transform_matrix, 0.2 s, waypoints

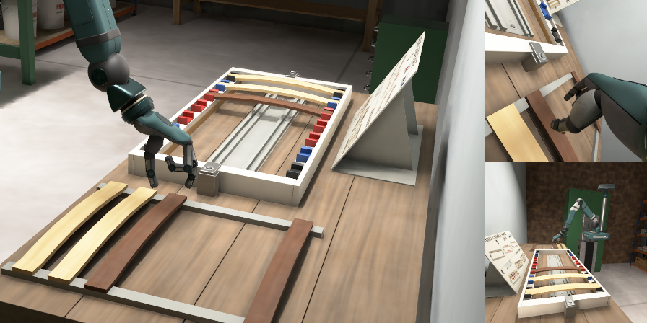R 49 -516 75, -23 -13 -96, 28 -96 6, 32, tips 15 14 124, 15 79 125, 6 43 74. Base. Camera -1072 -935 649, 89 22 -40, 27 -96 7
matrix: 0.929 0.285 -0.235 0.049 0.261 -0.957 -0.128 -0.516 -0.261 0.057 -0.964 0.075; gripper: 0.032; thumb: 0.015 0.014 0.124; index: 0.015 0.079 0.125; middle: 0.006 0.043 0.074
base: 0.000 0.000 0.000

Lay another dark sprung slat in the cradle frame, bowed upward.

matrix: 0.962 0.148 -0.229 -0.011 0.136 -0.988 -0.066 -0.513 -0.236 0.033 -0.971 0.066; thumb: 0.015 0.015 0.124; middle: 0.006 0.043 0.075
